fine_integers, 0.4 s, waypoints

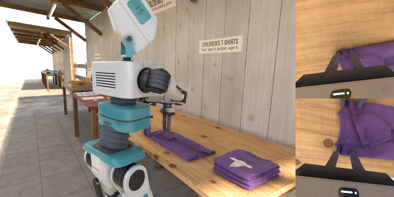R 348 134 15, 6 -6 -100, -26 -96 4, 42. L 510 94 15, -8 -2 -100, -26 -97 4, 41. Base. Camera -606 -830 506, 70 70 -18, 71 -71 0
34842,13419,1533,30643,-4048,1039,4194,51009,9437,1535,30830,-4070,-1144,4147,0,0,0

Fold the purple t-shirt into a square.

34900,13439,1279,30731,-4064,950,2632,50941,9536,1160,30886,-4082,-1169,3085,0,-6,-1
